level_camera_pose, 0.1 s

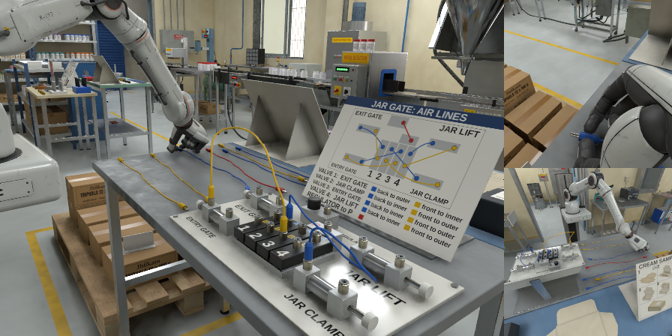R -271 381 1459, -44 82 37, 64 -1 77, 1, tips 23 49 155, 26 80 157, 9 64 87, -14 62 79, -32 59 71. Base. Camera 390, 1 29 96, 100 -2 0
R432595615456582537564499577001t500500500i500500500m500500500r500500500l500500500 B500500500

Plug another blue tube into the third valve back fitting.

R432592615456582537564499577006t501495499i499506499m500500503r500500501l500499501
